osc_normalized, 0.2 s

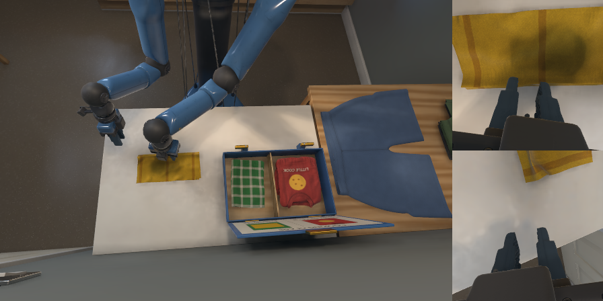R 410 -383 87, 30 1 -95, 95 -7 30, 24. L 483 -189 83, 4 2 -100, -23 -97 -3, 24. Base. Camera 751 -47 947, -31 9 -95, 6 100 7

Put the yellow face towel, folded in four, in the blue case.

[0.008, -0.028, 0.002, 0.000, 0.000, 0.000, 0.49, 0.032, -0.031, -0.001, -0.009, 0.020, 0.104, 0.49, 0.000, 0.000, 0.000]
